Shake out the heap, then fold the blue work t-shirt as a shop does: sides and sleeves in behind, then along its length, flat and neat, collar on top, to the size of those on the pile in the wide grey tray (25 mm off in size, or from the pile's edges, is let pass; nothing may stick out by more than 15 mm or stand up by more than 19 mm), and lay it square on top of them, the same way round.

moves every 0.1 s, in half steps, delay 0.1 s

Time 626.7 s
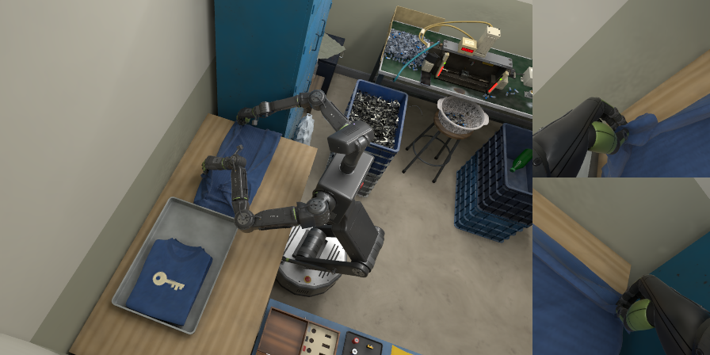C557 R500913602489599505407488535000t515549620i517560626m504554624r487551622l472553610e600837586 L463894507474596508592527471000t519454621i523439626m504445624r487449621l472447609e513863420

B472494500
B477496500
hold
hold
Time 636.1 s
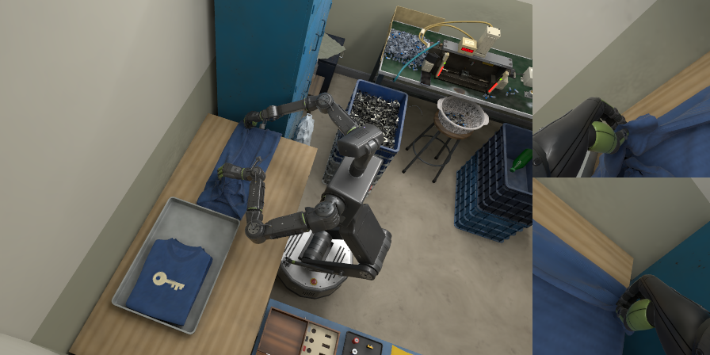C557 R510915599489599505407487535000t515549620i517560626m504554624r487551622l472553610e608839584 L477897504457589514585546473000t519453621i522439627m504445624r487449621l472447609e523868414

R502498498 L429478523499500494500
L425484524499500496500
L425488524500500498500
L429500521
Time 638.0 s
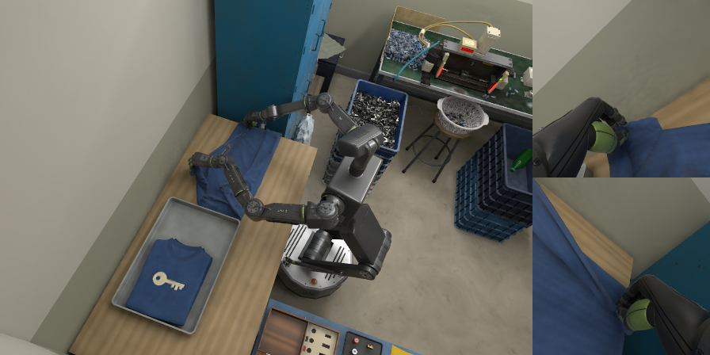C557 R510915599489599505407488535000t515549620i517560626m504554624r487551622l472553610e608838584 L443897515461591513587541472000t519453621i522439627m504446624r487450621l472447609e522862434

R497476492
R497476492
R497476492
R497478492
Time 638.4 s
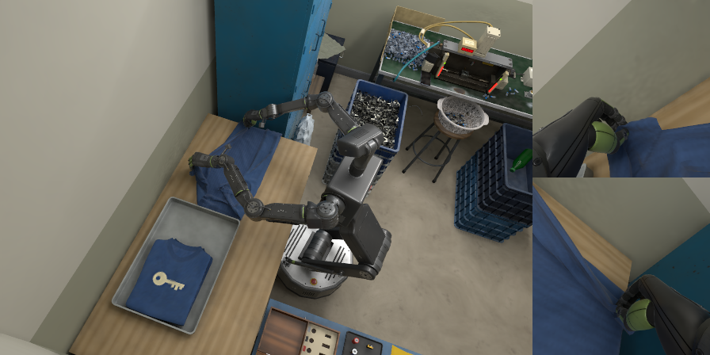C557 R509911598488599505407487535000t515549620i517560626m504554624r487551622l472553610e608836584 L443897515461591513587541472000t519453621i522439627m504446624r487450621l472447609e522862434

R499484494
hold
hold
hold
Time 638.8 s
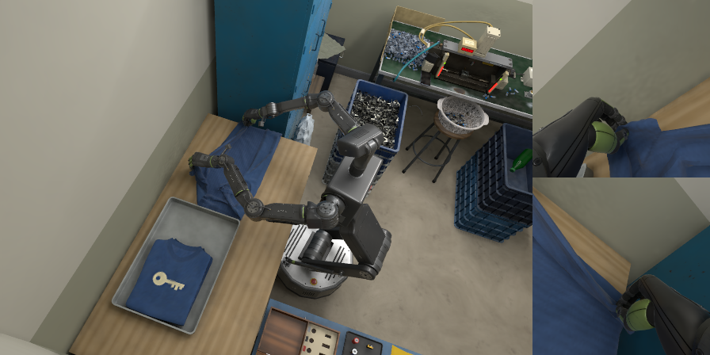C557 R508909597489599505407487535000t515549620i517560626m504554624r487551622l472553610e608835583 L443897515461591513587541472000t519453621i522439627m504446624r487450621l472447609e522862434

R502498498
L508498497 B502501500
L513498496 B505501500
L515498495 B508502500
L519500494 B510503500
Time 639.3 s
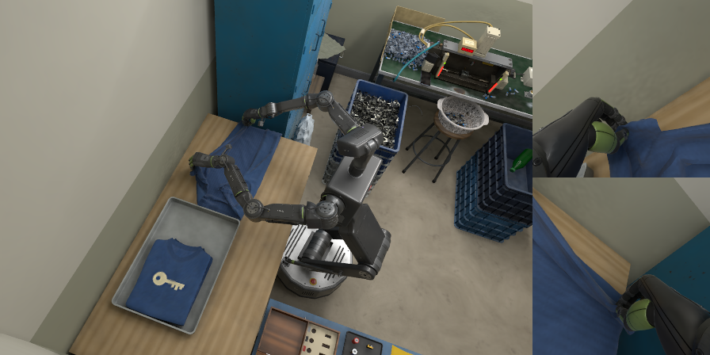C557 R507909598488599505407487535000t515549620i517560626m504554624r487551622l472553610e606835584 L444897515461591513587541473000t519453621i522439627m504446624r487450621l472447609e520863433

L525498493 B512504500
L527498491 B513504500
L529496491 B514504500
L531498492 B514504500
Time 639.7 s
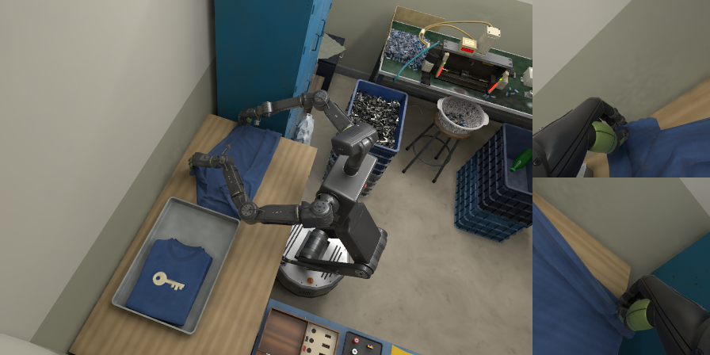C557 R501909599489599505407487535000t515549620i517560626m504554624r487551622l472553610e601835585 L444897515461591513587541472000t519453621i522439627m504446624r487450621l472447609e514865430

L529498491 B513504500
L525498493 B512504500
L523496494 B510503500
L519496493 B508503500
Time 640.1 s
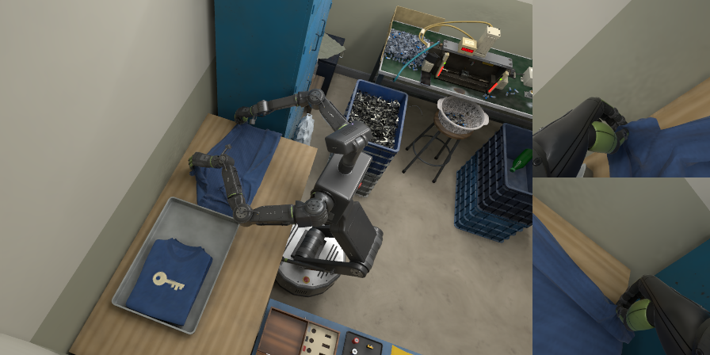C557 R495909600489599505407488535000t515549620i517560626m504554624r487551622l472553610e595835586 L443897515461591513587541473000t519453621i522439627m504446624r487450621l472447609e509866428

L515496495 B506502500
hold
hold
hold
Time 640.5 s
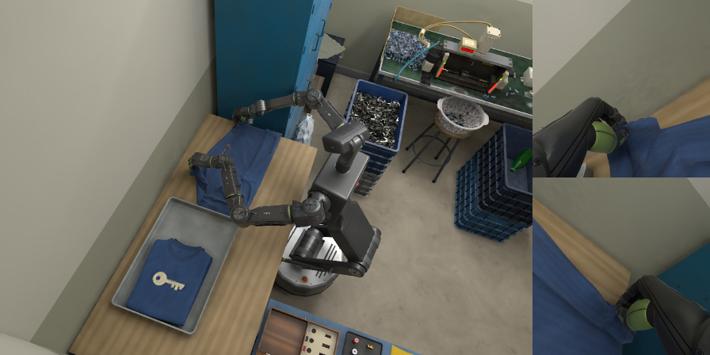C557 R494909600489599505407488535000t515549620i517560626m504554624r487551622l472553610e594835587 L443897515461591513587541473000t519453621i522439627m504446624r487450621l472447609e507866428

hold
hold
hold
hold
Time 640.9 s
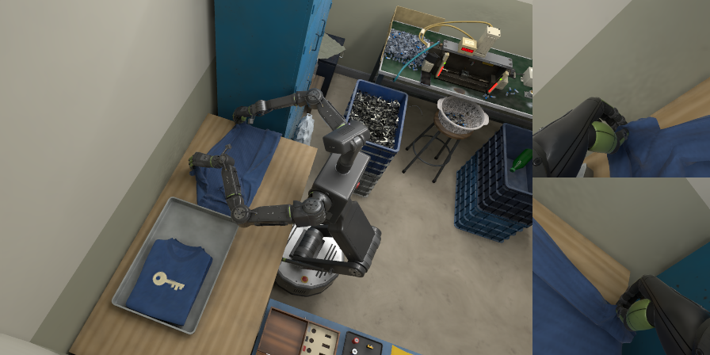C557 R494909600489599505407487535000t515549620i517560626m504554624r487551622l472553610e594835587 L444897515461591513587541472000t519453621i522439627m504446624r487450621l472447609e508866428

hold
hold
L489514498499500494500
L477530496496500489500
L473538497496500487500
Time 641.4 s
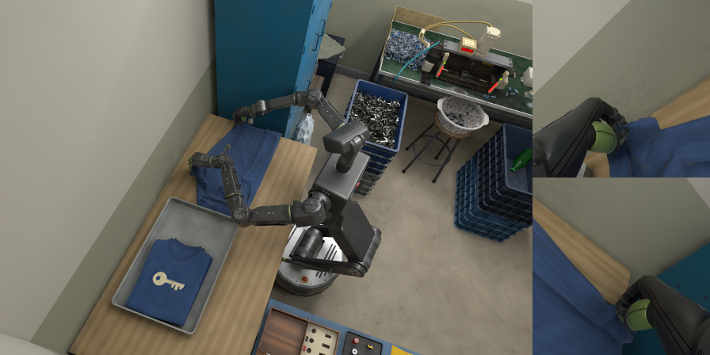C557 R494909600488599505407487535000t515549620i517560626m504554624r487551622l472553610e594835587 L442899515464593512588538472000t519453621i522439627m504446624r487450621l472447609e508867430

L475536496496500489500
L483532497496500489500
L493528493496500489500
L497526494496500489500
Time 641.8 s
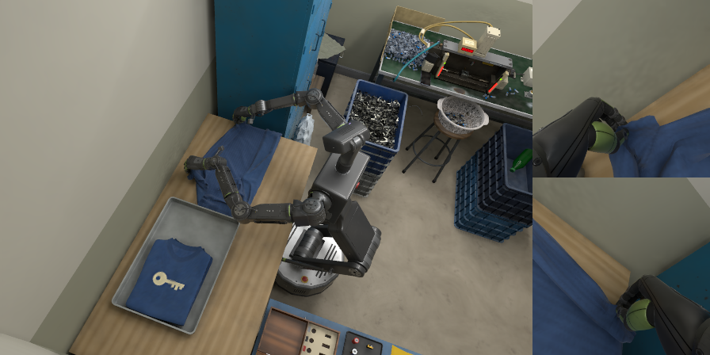C557 R494909600489599505407488535000t515549620i517560626m504554624r487551622l472553610e594835587 L437907514473596509591528471000t519453621i522439627m504446624r487450621l472447609e508867434

L497530494496500489500t501476487l500501500
L497530494496500489500
L499526496496500489500
L499514496
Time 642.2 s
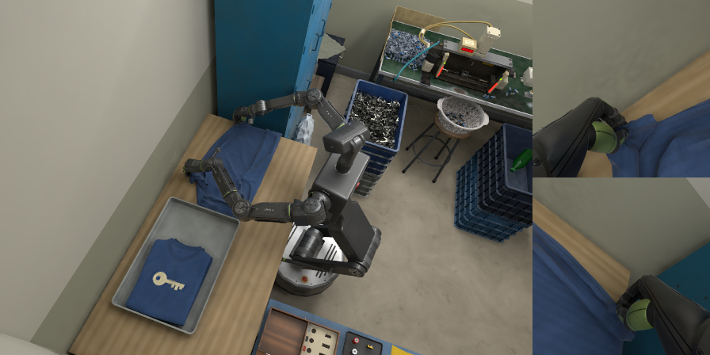C557 R494909600489599505407487535000t515549620i517560626m504554624r487551622l472553610e594835587 L437914513482598506593519470000t519453622i522439627m504446624r487450621l472448609e509868437

hold
L502498498
hold
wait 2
L504498499
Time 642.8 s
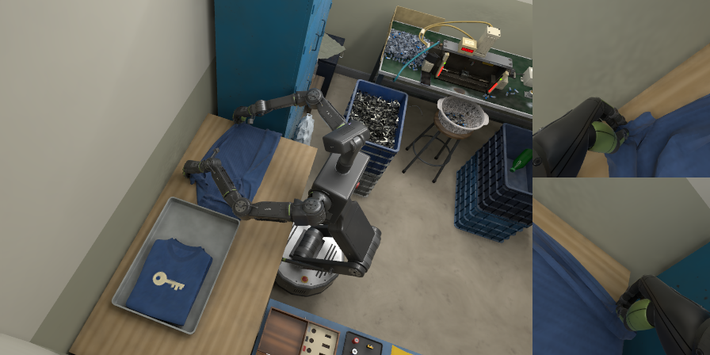C557 R494909600489599505407487535000t515549620i517560626m504554624r487551622l472553610e594835587 L437916513483598505594518470000t519453622i522439627m504446624r487450621l472448609e509868437

hold
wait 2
Lt500479489i498521491m500506497r500498500l500498500
Lt498494497i498511496m500499500r500492501l499493501
Lt496512502i498499498m500491501r500487501l499489501
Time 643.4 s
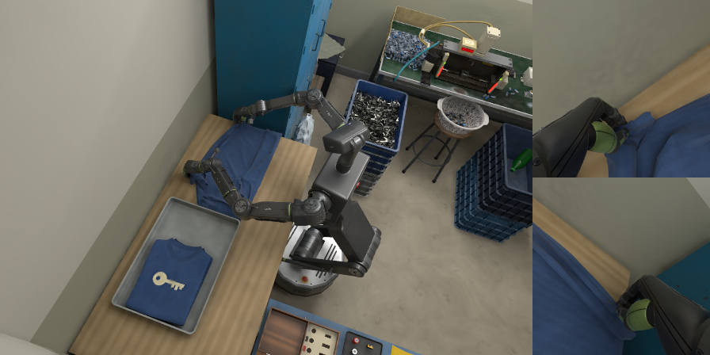C557 R494909600489599505407487535000t515549620i517560626m504554624r487551622l472553610e594835587 L437916513483598505594518470000t519454622i523439627m504446624r487449621l472447609e509868437

Lt496519503i498495499m500488501r501490500l500487500
Lt497521503i499493499m500489501r501492499
Lt499513501m500495500r500494500l501494499
Lt499504500i500498500
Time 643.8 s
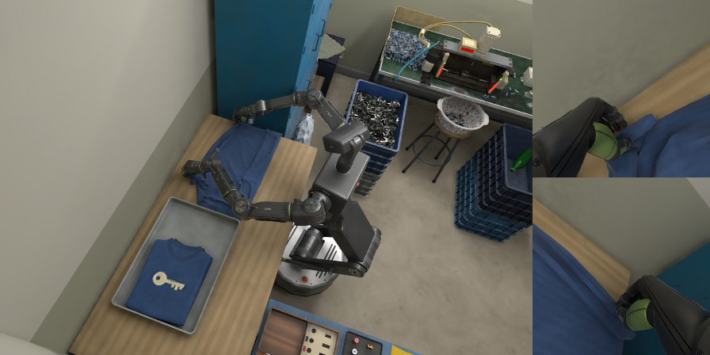C557 R494909600489599505407487535000t515549620i517560626m504554624r487551622l472553610e594835587 L437916513483598505594518470025t515474624i521434625m504433625r488435621l472433609e509868437

Lt500499500
hold
hold
L502484498t500503500i500497500m500497500r500497500l500497500
L503472495
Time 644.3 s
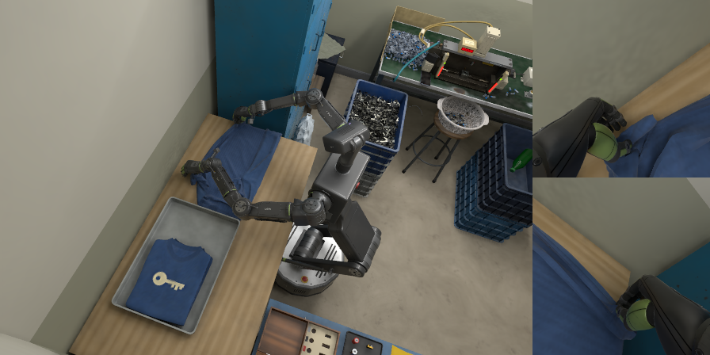C557 R494909600489599505407487535000t515549620i517560626m504554624r487551622l472553610e594835587 L437915513483598505594518470025t515473624i521433625m504433625r487432622l473431609e509867437

L503466495i500498500
L502466489t500502500i500499500m500498500r500498500l500498500
L499464462499500496500i500499500m500499500e488478468
L494462432499500494500
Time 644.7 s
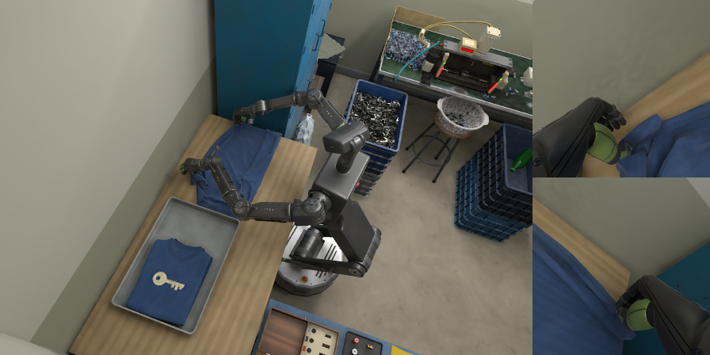C557 R494909600489599505407487535000t515549620i517560626m504554624r487551622l472553610e594835587 L437908510484599505594517470031t515476624i521430625m504430625r487429622l472428609e507864433

L491458414499500492500
L495460414498500490500
L493458416497500492500
L494462424497500492500
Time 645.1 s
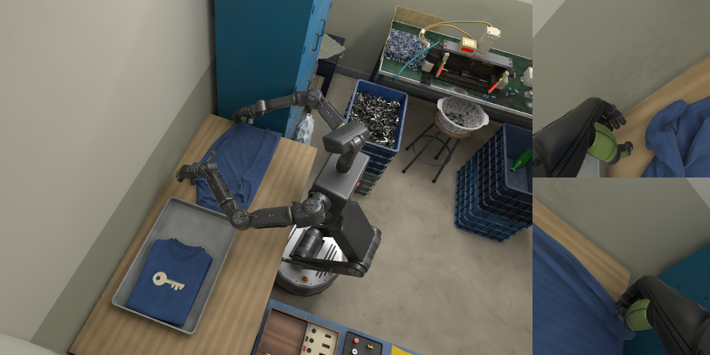C557 R494909600489599505407487535000t515549620i517560626m504554624r487551622l472553610e594835587 L435900491490599503595511470032t515476624i521430625m504430625r487429622l472428609e506860418

L497474452
hold
hold
hold
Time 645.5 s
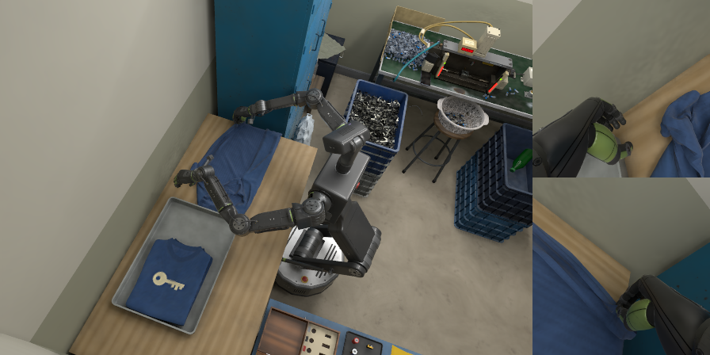C557 R494909600489599505407487535000t515549620i517560626m504554624r487551622l472553610e594835587 L435897485492600503595508470032t515476624i521430625m504430625r487429622l472428609e506859414

hold
hold
L504522522500510498500
L506546544497520496500
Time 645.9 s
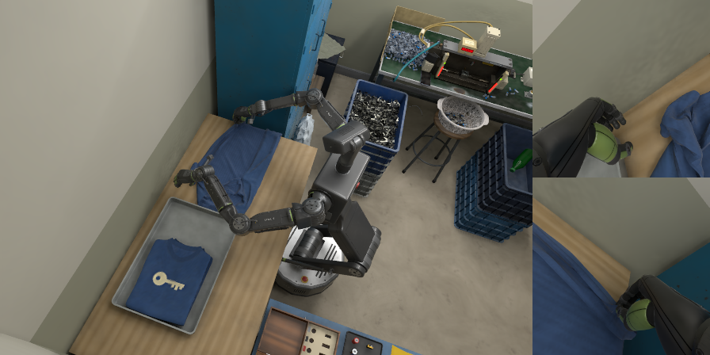C557 R494909600489599505407487535000t515549620i517560626m504554624r487551622l472553610e594835587 L435898487493600503594508467032t515477624i521430625m504430625r487429622l472428609e506859415

L508558554497524494500
L507552550497522494500
L508544533497514496500
L504534513500506498500
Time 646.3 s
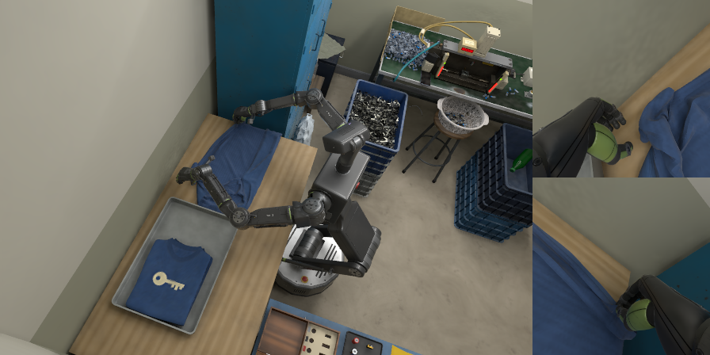C557 R494909600489599505407488535000t515549620i517560626m504554624r487551622l472553610e594835587 L436910497497600501588503453032t515477624i521430625m504430625r487429622l472428609e507863424

L503530504
L505528503500500498500
L505516503
hold
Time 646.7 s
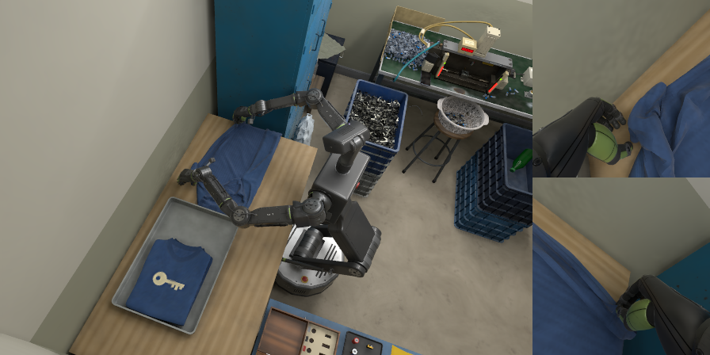C557 R494909600489599505407487535000t515549620i517560626m504554624r487551622l472553610e594835587 L437916498499600501588502453032t515477624i521430625m504430625r487429622l472428609e507865426

hold
L502498498
L502498498
hold
Lt500496500i500503500m500503500r500505500l500504500
L502496500500496500500t500495500i500505500m500504500r500506500l500505500
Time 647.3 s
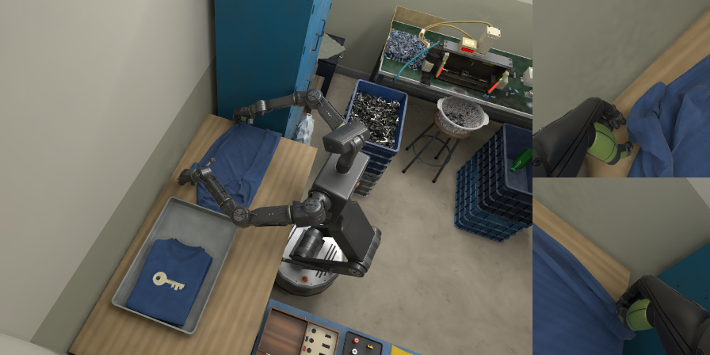C557 R494909600489599505407487535000t515549620i517560626m504554624r487551622l472553610e594835587 L437916498498600501588502453031t515476624i521430625m504430625r487430622l472428609e507866427

L504496499500490500500i500505500m500504500e497492507
L506498501500488500500t500495499m500501500
L506498499500488498500t500499500m500502500
L506500501500488498500t500495499i500503499r500505500l500505500
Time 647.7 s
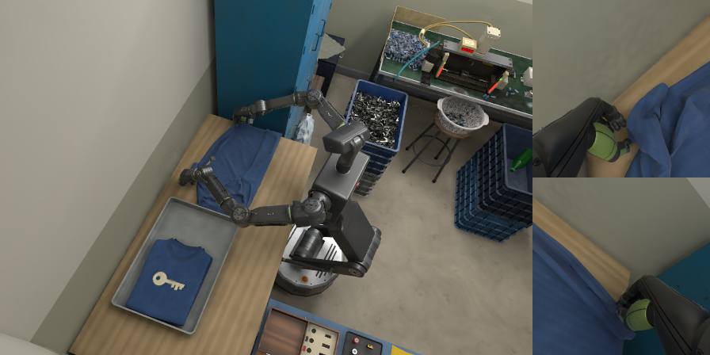C557 R494909600489599505407487535000t515549620i517560626m504554624r487551622l472553610e594835587 L437916498499600501592501460021t515470624i521435625m504434625r487435622l472432609e507865427

L504498501500488498500t500501500i500501500r500500499l500500501
Li500499500l500499500
Lr500497500
Li500499500
